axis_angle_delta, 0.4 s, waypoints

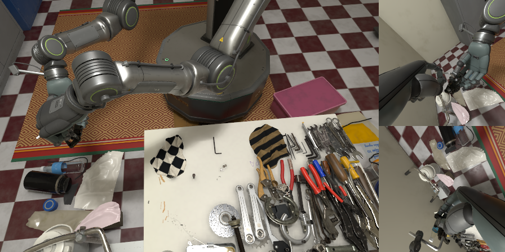R 777 22 246, 47 88 0, 11 -5 -99, 1, tips 17 45 147, 25 65 149, 5 63 149, -15 61 144, -33 62 130. L 763 89 302, 6 -6 -100, -70 70 -9, 0, tips 39 -93 112, 35 -133 144, 6 -48 76, -12 -45 70, -26 -45 65. Camera 807 519 830, -40 -34 -85, -64 77 -1

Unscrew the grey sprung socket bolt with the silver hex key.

right position: 0.0 0.0 0.1; rotation: 0.97 -0.18 -0.17 0.1; gripper: 0.0; thumb: 0.2 3.6 -1.7; index: -0.1 -2.4 -1.1; middle: 0.0 -1.1 -0.5; ring: 0.1 -0.5 -0.2; little: 0.0 0.0 0.0
left position: -2.0 5.9 -0.2; rotation: -0.28 -0.84 0.47 0.3; thumb: 0.0 0.0 0.0; index: -0.1 0.2 0.1; middle: 0.0 0.0 0.0; ring: 0.0 0.0 0.0; little: 0.0 0.0 0.0
